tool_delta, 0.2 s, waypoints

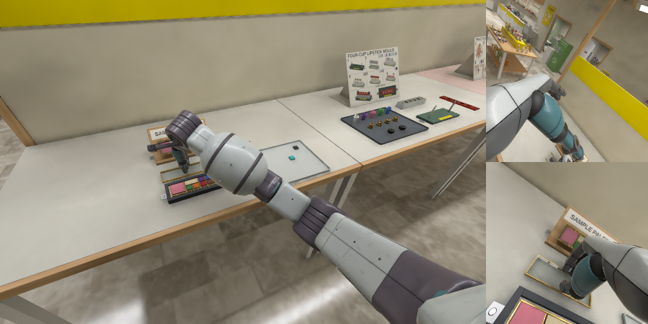R -227 533 610, 0 100 1, -39 -1 92, 20, tips 22 38 153, 30 78 155, 6 79 154. L -281 -15 328, 15 44 89, 99 0 -16, 119, tips 21 14 152, 30 -130 154, 6 -130 154. Head -23 40. Camera 565, 0 65 76, 100 0 0

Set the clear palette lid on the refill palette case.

R501500502498500500501t500500500i500500500m500500500 L500499500499500501500t500500500i500500500m500500500
